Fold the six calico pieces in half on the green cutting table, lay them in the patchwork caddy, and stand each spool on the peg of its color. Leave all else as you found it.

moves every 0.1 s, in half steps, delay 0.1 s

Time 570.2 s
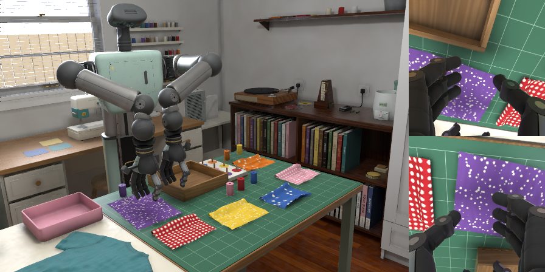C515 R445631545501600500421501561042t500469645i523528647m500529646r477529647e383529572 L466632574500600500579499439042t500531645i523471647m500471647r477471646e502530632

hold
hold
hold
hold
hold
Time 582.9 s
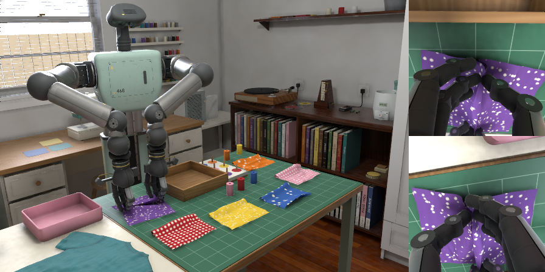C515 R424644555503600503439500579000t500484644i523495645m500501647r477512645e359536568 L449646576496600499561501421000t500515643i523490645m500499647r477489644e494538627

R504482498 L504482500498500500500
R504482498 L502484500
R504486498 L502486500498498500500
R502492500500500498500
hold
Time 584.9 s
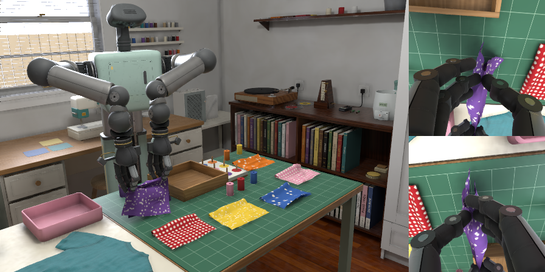C515 R431621546506600501434503575000t500484644i523495645m500501647r477512645e361524569 L455622569498600494566497425000t500515643i523490645m500499647r477489644e497524630

R509470493498498498500 L509470495500496500500
R507478495 L506478497
R504484498500498500500 L504482498
R502490500
hold
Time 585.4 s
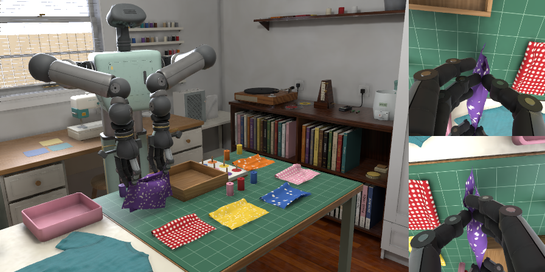C515 R433616545506600501433503574000t500484644i523495645m500501647r477512645e362522569 L456617568498600494567497426000t500515643i523490645m500499647r477489644e497522630

hold
hold
L500498504498500500500
hold
hold
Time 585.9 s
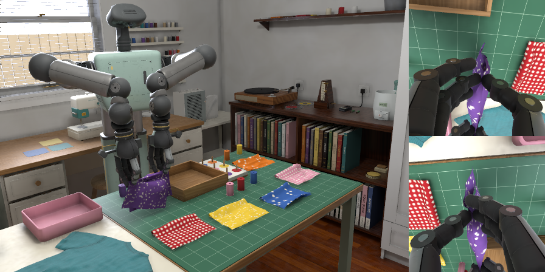C515 R433616545506600501433503574000t500484644i523495645m500501647r477512645e362522569 L456617568498600494567497426000t500515643i523490645m500499647r477489644e498522631

hold
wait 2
R498502504 L498504504
R497508506 L497508506
R495514511 L495514509
R493518513e496508498 L493518511
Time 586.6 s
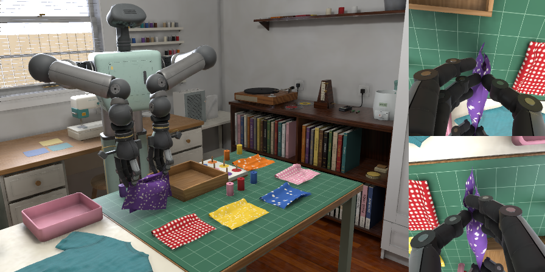C515 R432619546506600501433503574000t500484644i523495645m500501647r477512645e362523569 L456620569498600494567497426000t500515643i523490645m500499647r477489644e498523630

R489522513e496508498 L490522515
R488522516 L488524518
R486522518 L486524518
R484522520 L484522520
R482522522502500502500 L484520522502500502500
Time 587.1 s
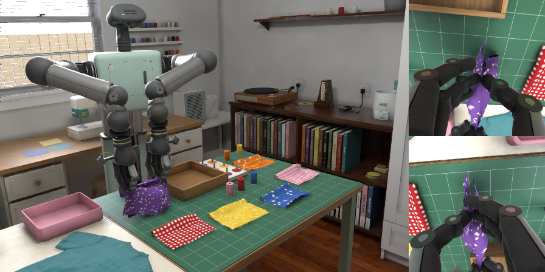C515 R429625549506600501433503574000t500484644i523495645m500501647r477512645e358525569 L452626572498600494567497426000t500515643i523490645m500499647r477489644e498527630

R482520522 L484520522
R484520522 L484520520e496510496
R484522522 L484522520e491510495
R484522520 L484522522500500502500
R484520520502500502500 L484522522502500502500
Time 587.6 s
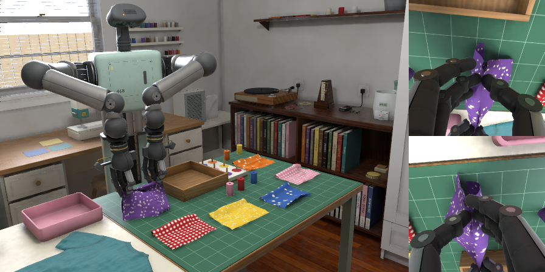C515 R424631554505600502433502574000t500484644i523495645m500501647r477512645e355528568 L448632577497600495567498426000t500515643i523490645m500499647r477489644e498530629

R486520520 L484522520
R484522522 L484522520
R484522522 L484522520
R484520520 L484522522500500502500
R484520520 L484522522
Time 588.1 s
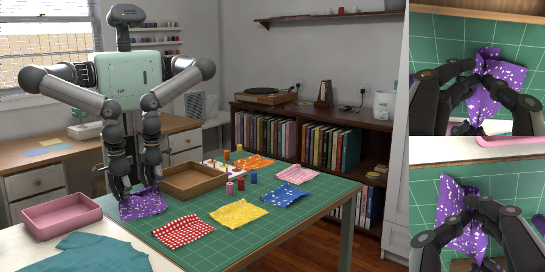C515 R420637559505600503433501574000t500484644i523495645m500501647r477512645e351532568 L443639582496600496567500426000t500515643i523490645m500499647r477489644e497534629

R484520520500500502500 L484520520
R482520522 L484518520
R482518522 L484518522
R482518522 L483518524
R483518524 L481518524
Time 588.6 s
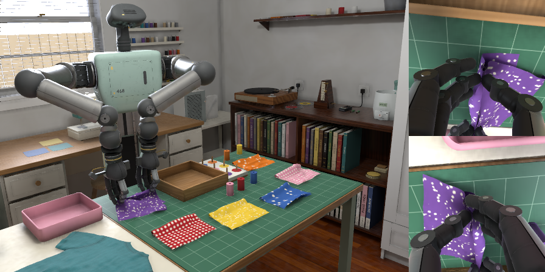C515 R415643564504600503433500574000t500484644i523495645m500501647r477512645e348535568 L439644588496600496567500426000t500515643i523490645m500499647r477489644e496538628

R483516524 L482518522
R482514522e492504501 L482516522
R484514520 L484512522
R486512520 L486512520
R490508517 L490508515
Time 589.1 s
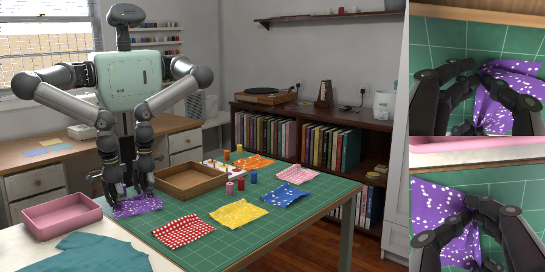C515 R410648570504600503433500574000t500484644i523495645m500501647r477512645e345537568 L434649593496600496567500426000t500515643i523490645m500499647r477489644e494542627

R493504511 L493504511
R495502507 L497502506
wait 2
L500498504
Ri500501500 Li500499500m500506497r500499500
R500496504t500500499i500509501m500502499r500504501 Lt500499499i500495501m500498499r500495501
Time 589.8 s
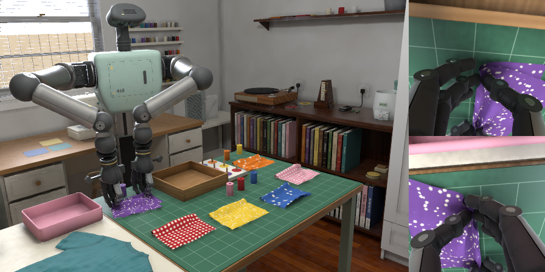C515 R409649571504600503433500574000t500484644i523495645m500501647r477512645e344537569 L433650594496600496567500426000t500515643i523489645m500498647r477488645e494543627

Rt500492501i500520502m500516500r500511501 L498498504t500508501i500487502m500483501r500488502
R499498506t500486501i500532502m500525500r500516501 Lt500515502i500483502m500479500r500484502
R497498506i500526501m500521500r500513501 L497498506t500515502i500486501r500487501
Rt500491501i500518500m500516500 Lm500484500
R498496504i500508500 L499498506m500490500r500496500
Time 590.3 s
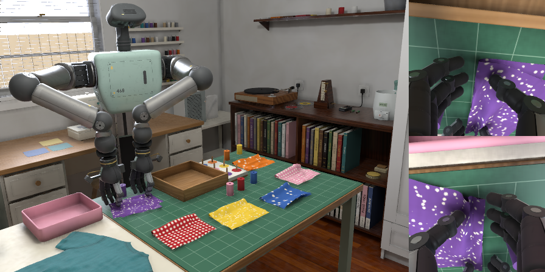C515 R409648572504600503433500574037t500471645i523527646m500526647r477528647e343537569 L432649595496600496567500426036t500529645i523472647m500475647r477472646e493543627

R498498504 L499496506
R496498504
R497498506t500499500 L498498504
L496498504
R499496506 L497498506
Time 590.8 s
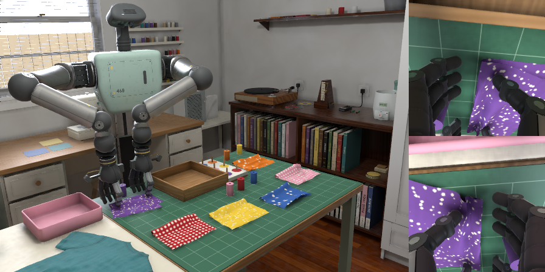C515 R408648572504600503433500574041t500470645i523529647m500529647r477529647e343537569 L432649595496600496567500426041t500530645i523471647m500471647r477471646e493543627

L499496506
R498492504 L501492506502500500500
R498484504 L500484504
R498476504 L498476504
R498470504498500502500 L498470504500500498500
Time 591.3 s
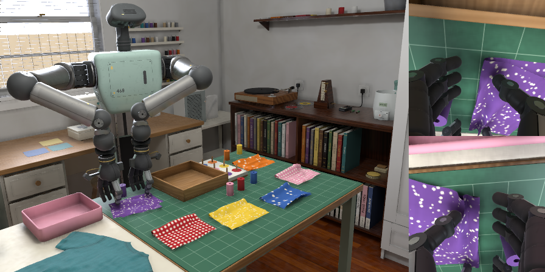C515 R407646573504600503433500574041t500470645i523529647m500529647r477529647e341536569 L431646596496600497567500426042t500531645i523471647m500471647r477471646e493541627

R500466502 L500466504502500498500
R500466502496500504500 L503468506504500496500
R498470500496500504500 L502472504504500496500e489474495
R498476502496498504500 L500478504504500496500
L500486504
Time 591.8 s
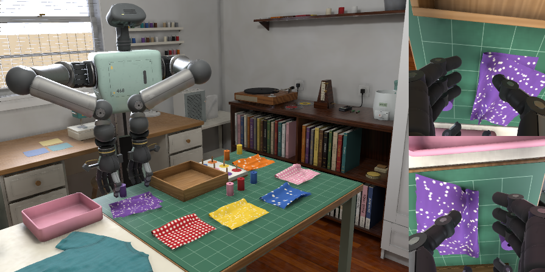C515 R407637573500600500433500574041t500470645i523529647m500529647r477529647e342531569 L432639597500600500567500426042t500531645i523471647m500471647r477471646e491535626

hold
R502498500
hold
R502498502498502500500t500502500i500498500m500498500r500498500 L502500500t500498500i500502500m500502500r500501500
R504500498498506500500i500499500r500499500 L505500493500504500500i500501500m500501500
